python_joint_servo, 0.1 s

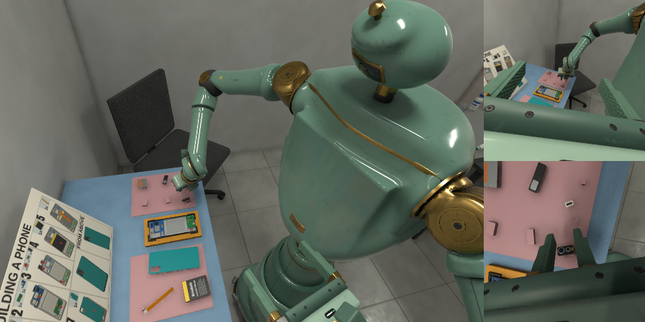R joints 51 64 -96 108 64 -90 -7, 321 -419 57, 7 -41 -91, -99 -12 -2, 27. L joints 21 54 -12 128 -70 65 -76, 346 128 455, 3 -100 -10, -99 -2 -10, 110. Torso joints 433. Base. Camera 542 258 898, -41 -58 -70, -86 50 9
right.servo_j([0.898, 1.124, -1.682, 1.888, 1.109, -1.566, -0.118])
right.gripper.move(0.027)
left.servo_j([0.361, 0.935, -0.213, 2.226, -1.228, 1.140, -1.324])
left.gripper.move(0.110)
torso.move(0.433)
base.move(0.000, 0.000, 0.000)

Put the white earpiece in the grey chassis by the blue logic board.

right.servo_j([0.867, 1.162, -1.710, 1.873, 0.989, -1.558, -0.168])
right.gripper.move(0.029)
